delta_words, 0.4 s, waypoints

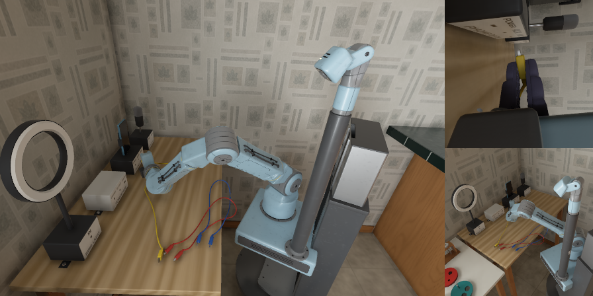R -319 564 849, -55 7 83, -12 -99 0, 8. Base. Camera 631, 2 49 87, 100 -5 0

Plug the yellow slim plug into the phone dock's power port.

R left 4 down 18 away 5 tipaway 0 close 8 B500500500
